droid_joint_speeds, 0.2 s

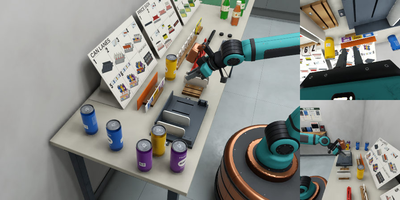R joints 7 -25 130 -20 33 28, 537 -99 148, 66 -26 -70, 38 93 1, 20. Camera 695 858 861, 2 -74 -67, -100 -2 -1

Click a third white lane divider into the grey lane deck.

[0.67, -0.05, 0.13, 0.85, -0.21, -1.19, 0.82]
